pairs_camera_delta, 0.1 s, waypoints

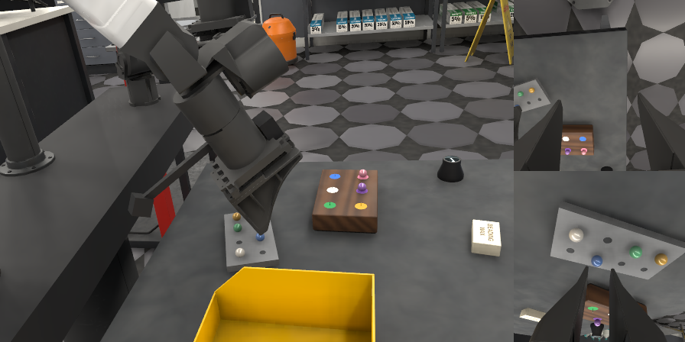R -1 66 596, 52 68 52, -35 -39 85, 22. L -82 -141 727, 16 90 41, 16 -43 89, 75. Camera 363, -10 -89 -45

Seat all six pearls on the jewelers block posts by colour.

R: position x=+2 y=+7 z=+2 rotation rx=-1.2 ry=-1.6 rz=-0.8 grip=-1 | L: position x=+0 y=+0 z=+0
